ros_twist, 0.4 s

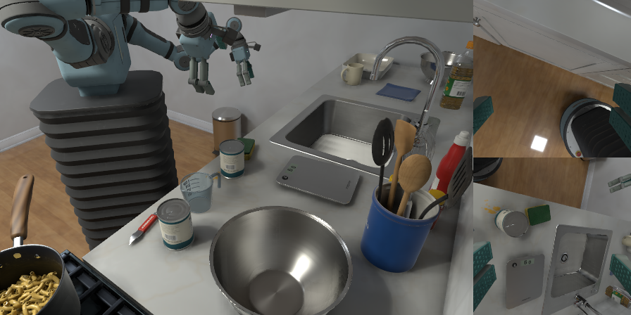R 348 -290 353, 29 53 -80, 45 67 60, 120. L 542 223 127, 23 -21 -95, -40 -91 11, 120. Camera 273 -1053 596, 13 82 -55, 98 -17 -2

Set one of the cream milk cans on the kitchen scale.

right_twist: {linear: {x: 0.116, y: 0.104, z: -0.134}, angular: {x: 0.87, y: 0.31, z: -0.65}}
right_gripper: {position: 0.120}
left_twist: {linear: {x: 0.000, y: 0.000, z: 0.000}, angular: {x: 0.00, y: 0.00, z: 0.00}}
left_gripper: {position: 0.120}
